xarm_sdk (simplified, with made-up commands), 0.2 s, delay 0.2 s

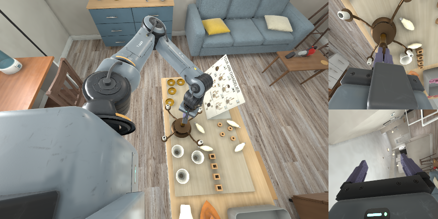R 579 -395 1482, 98 -5 18, 18 24 -95, 94. L 322 345 1043, 0 0 -100, 80 -60 0, 8. Base. Head 85 63. Camera 166 62 1723, 4 44 -89, 100 -9 0
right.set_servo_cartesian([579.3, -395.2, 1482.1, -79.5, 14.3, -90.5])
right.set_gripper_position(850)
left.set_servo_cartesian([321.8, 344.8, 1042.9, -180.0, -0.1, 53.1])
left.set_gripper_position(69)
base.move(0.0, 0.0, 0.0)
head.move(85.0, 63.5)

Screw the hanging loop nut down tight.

right.set_servo_cartesian([579.3, -395.3, 1482.3, -79.5, 14.3, -90.5])
left.set_servo_cartesian([321.8, 344.8, 1041.9, -180.0, -0.1, 53.2])
left.set_gripper_position(468)
base.move(0.0, -0.1, 0.0)
head.move(84.9, 63.5)
